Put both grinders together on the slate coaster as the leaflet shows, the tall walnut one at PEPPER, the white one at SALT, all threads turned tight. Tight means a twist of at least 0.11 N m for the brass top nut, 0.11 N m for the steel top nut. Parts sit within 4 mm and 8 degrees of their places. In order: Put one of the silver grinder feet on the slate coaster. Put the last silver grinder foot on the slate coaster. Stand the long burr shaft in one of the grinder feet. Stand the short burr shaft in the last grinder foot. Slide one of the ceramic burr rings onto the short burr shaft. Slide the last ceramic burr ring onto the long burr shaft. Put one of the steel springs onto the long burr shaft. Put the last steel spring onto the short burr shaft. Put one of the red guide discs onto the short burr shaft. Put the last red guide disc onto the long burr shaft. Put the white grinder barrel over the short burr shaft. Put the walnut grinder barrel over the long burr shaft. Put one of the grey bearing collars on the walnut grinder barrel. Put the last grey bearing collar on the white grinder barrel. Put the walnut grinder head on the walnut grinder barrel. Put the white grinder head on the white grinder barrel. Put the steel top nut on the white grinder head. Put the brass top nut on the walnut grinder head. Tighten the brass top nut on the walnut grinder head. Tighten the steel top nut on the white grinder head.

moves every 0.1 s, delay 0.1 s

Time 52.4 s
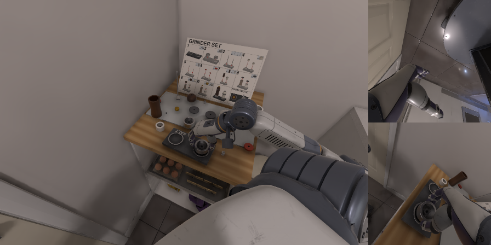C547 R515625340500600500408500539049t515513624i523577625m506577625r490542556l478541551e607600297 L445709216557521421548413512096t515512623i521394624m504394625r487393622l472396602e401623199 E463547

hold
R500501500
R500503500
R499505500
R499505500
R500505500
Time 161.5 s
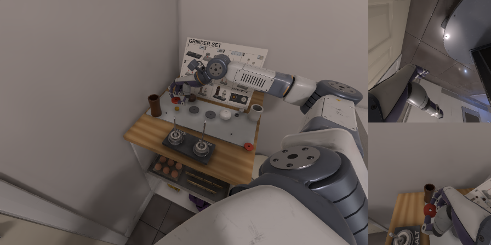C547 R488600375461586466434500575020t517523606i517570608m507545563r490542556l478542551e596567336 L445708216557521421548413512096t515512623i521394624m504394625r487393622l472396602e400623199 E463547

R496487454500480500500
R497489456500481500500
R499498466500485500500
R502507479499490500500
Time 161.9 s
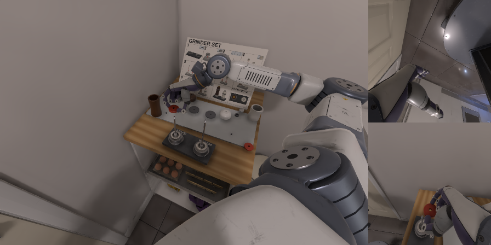C547 R487596357472586458417500555020t517523606i517570608m507545563r490542556l478542551e597565335 L445708216557521421548413512096t515512623i521394624m504394625r487393622l472396602e401623199 E463547

R502508490499494500500
hold
hold
hold
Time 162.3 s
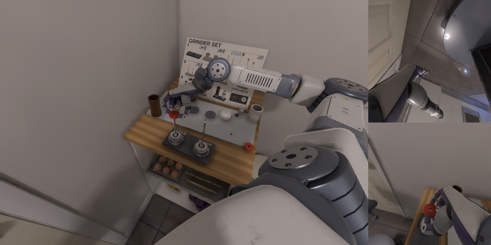C547 R488598353475586455413500549020t517523606i517570608m507545563r490542556l478542551e598564334 L445708216557521421548413512096t515512623i521394624m504394625r487393622l472396602e400623199 E463547

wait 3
R500501500
R500502500
R500504499
R500505500
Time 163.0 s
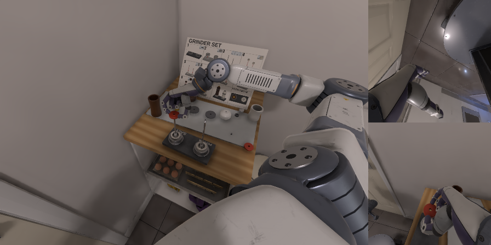C547 R488599353475586455413500549020t517523606i517570608m507545563r490542556l478542551e598565334 L445708216557521421548413512096t515512623i521394624m504394625r487393622l472396602e401623199 E463547

R500505500
R500504500
R500504500
R500505500
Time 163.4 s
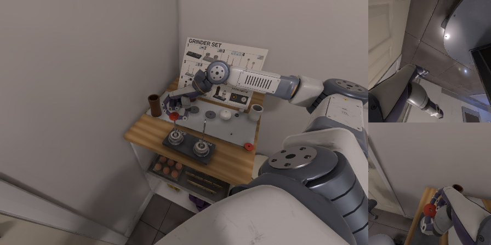C547 R488600353475586455413500549020t517523606i517570608m507545563r490542556l478542551e598565334 L445708216557521421548413512096t515512623i521394624m504394625r487393622l472396602e401623199 E463547

R500504500
hold
hold
hold
R500512500
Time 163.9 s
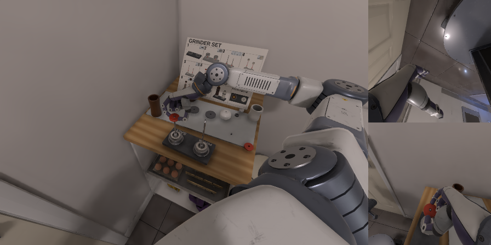C547 R488602353475586455413500549020t517523606i517570608m507545563r490542556l478542551e598565334 L445708216557521421548413512096t515512623i521394624m504394625r487393622l472396602e401623199 E463547

R500524500
R500533500
R500535500
R500534499
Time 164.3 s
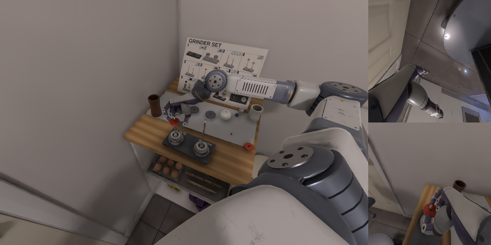C547 R488609353475586455413500549020t517523606i517570608m507545563r490542556l478542551e598567334 L445708216557521421548413512096t515512623i521394624m504394625r487393622l472396602e401623199 E463547

R500528500
R500520500
R500513500
hold
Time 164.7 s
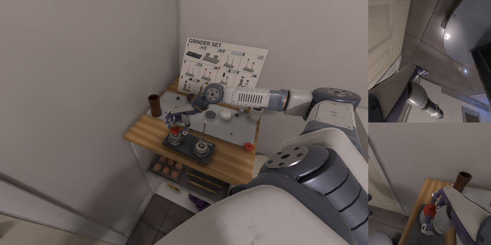C547 R488620353475586455413501549020t517523606i517570608m507545563r490542556l478542551e597571333 L445708216557521421548413512096t515512623i521394624m504394625r487393622l472396602e401623199 E463547

hold
R500500500
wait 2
Rt500502500i500497499
Rt501500500i500499500
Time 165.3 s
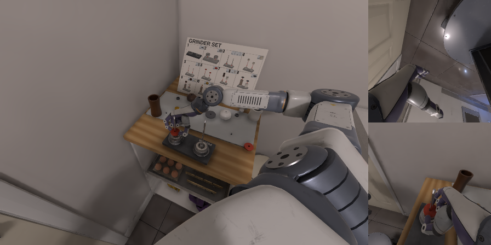C547 R488623353475586455413500549020t517523606i517570608m507545563r490542556l478542551e597571333 L445708216557521421548413512096t515512623i521394624m504394625r487393622l472396602e401623199 E463547

Rt500498500i500502500
Rt499496500i500504500
Rt497494501i499506500m500499503r500499502l500499501
Rt499495500i499505500m500499506r500497503l501498505
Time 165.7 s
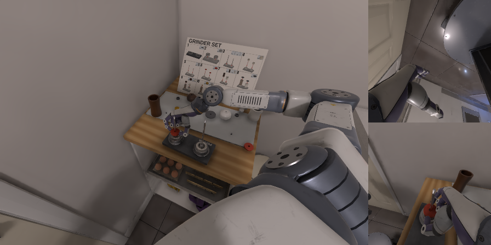C547 R488623353475586455413500549023t517521607i517572608m507545563r490542556l478542551e597571333 L445708216557521421548413512096t515512623i521394624m504394625r487393622l472396602e401623199 E463547

Rt500498500r500499506l500499503
Rt501500499m500500506r500499504l501499506
R500491500m500500506r500500503l500499504
R500476500r500500502
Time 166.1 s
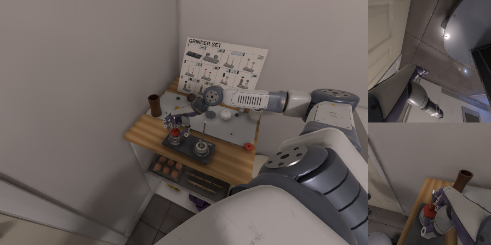C547 R488623353475586455413500549029t516517607i516577608m507544570r490540562l478540556e597571333 L445708216557521421548413512096t515512623i521394624m504394625r487393622l472396602e401623199 E463547

R500460500r500500502l500500502
R500450500m500500501r500500502
R500450500r500500502l501500501
R500458500r500500502
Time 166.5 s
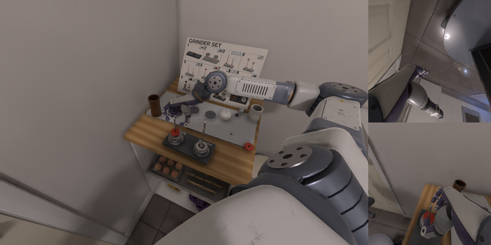C547 R488609353475586455413500549029t516517607i516577608m507544574r490540564l478540559e598567334 L445708216557521421548413512096t515512623i521394624m504394625r487393622l472396602e401623199 E463547

R500472500
R500487500
hold
hold
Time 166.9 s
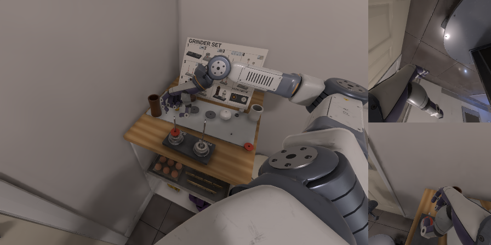C547 R488596353475586455413500549029t516517607i516577608m507544574r490540566l479539559e598565334 L445708216557521421548413512096t515512623i521394624m504394625r487393622l472396602e401623199 E463547

hold
R516500499500495500500t500499501i500501500
R533501499501489500500
R548501498502485500500
R554503497502482500500t500499500
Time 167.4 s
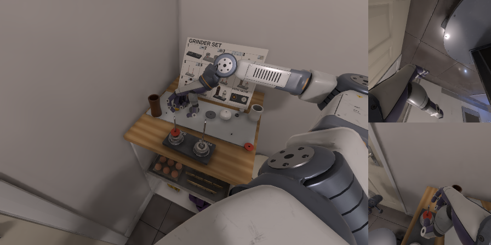C547 R496597352480586454409500541030t516516607i516578608m507544574r490540566l479539559e601560331 L445708216557521421548413512096t515512623i521394624m504394625r487393622l472396602e401623199 E463547

R555508497502481500500e517464478
R554514497502482500500
R553520498502482500500
R553524497502482500500
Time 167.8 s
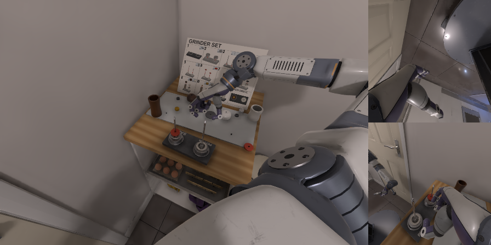C547 R519601351491588453401499517031t516515607i516578608m507544574r490540566l479539559e608545322 L445709216557521421548413512096t515512623i521394624m504394625r487393622l472396602e401623199 E463547

R552526497502482500500
R551528497502483499500
R549530497502483499500
R547533496502483499500
